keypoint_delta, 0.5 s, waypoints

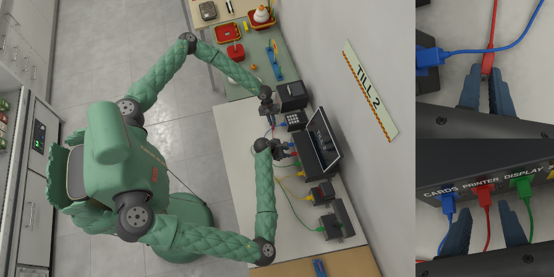R 212 1532 675, 67 73 12, 18 0 -98, 34. L 154 1594 894, 21 85 -49, -93 32 16, 12. Base. Camera 2468, -13 88 45, 99 15 0

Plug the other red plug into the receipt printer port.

R469481566407492588439528607 L470471580515483477492487479 B500500500
